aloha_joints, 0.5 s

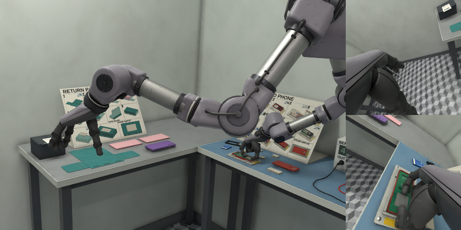R joints -32 10 88 -27 -31 69, 247 -380 11, 3 8 -100, 78 -63 -2, 12, tips 15 27 108, 22 64 109, 5 45 63, -12 43 56, -28 40 51. L joints 22 23 86 23 -72 -2, 592 425 266, 0 0 -100, -100 0 0, 96, tips 15 12 123, 26 -105 124, 5 -106 125, -16 -106 122, -40 -102 103. Torso joints 730. Base. Camera 45 1195 607, 34 -91 -25, -93 -36 4
[0.388, 0.400, 1.502, 0.407, -1.249, -0.027, 1.00, 0.015, 0.012, 0.123, 0.026, -0.105, 0.124, 0.005, -0.106, 0.125, -0.016, -0.106, 0.122, -0.040, -0.102, 0.103, -0.555, 0.179, 1.544, -0.479, -0.536, 1.197, 0.13, 0.015, 0.027, 0.108, 0.022, 0.064, 0.109, 0.005, 0.045, 0.063, -0.012, 0.043, 0.056, -0.028, 0.040, 0.051, 0.730, 0.000, 0.000, 0.000]

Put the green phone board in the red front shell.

[0.388, 0.400, 1.502, 0.407, -1.249, -0.027, 1.00, 0.015, 0.012, 0.123, 0.026, -0.105, 0.124, 0.005, -0.106, 0.125, -0.016, -0.106, 0.122, -0.040, -0.102, 0.103, -0.556, 0.180, 1.545, -0.479, -0.536, 1.197, 0.14, 0.015, 0.026, 0.108, 0.022, 0.065, 0.110, 0.005, 0.045, 0.063, -0.012, 0.042, 0.057, -0.027, 0.040, 0.051, 0.730, 0.000, 0.000, 0.000]
